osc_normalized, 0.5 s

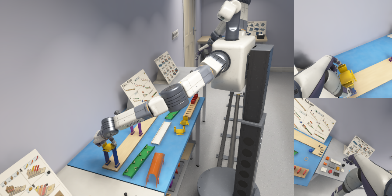R 409 -473 334, 0 0 -100, 100 0 0, 96, tips 15 -12 123, 21 106 124, 4 106 125, -13 107 122, -28 104 102. L 477 657 166, 7 -37 -93, -98 -21 0, 51, tips 15 -2 125, 15 -91 125, 6 -45 63, -10 -43 56, -22 -42 50. Base. Camera -291 1254 842, 56 -71 -42, -81 -58 -9

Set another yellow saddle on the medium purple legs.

[0.000, 0.000, 0.000, 0.000, 0.000, 0.000, -1.00, 0.000, 0.000, 0.000, 0.000, 0.000, 0.000, 0.000, 0.000, 0.000, 0.000, 0.000, 0.000, 0.000, 0.000, 0.000, -0.081, -0.228, 0.186, 0.052, 0.001, -0.328, -0.25, -0.001, 0.029, 0.000, 0.000, -0.032, 0.000, 0.000, 0.007, 0.066, 0.001, 0.009, 0.033, 0.000, 0.013, 0.037, 0.000, 0.000, 0.000]
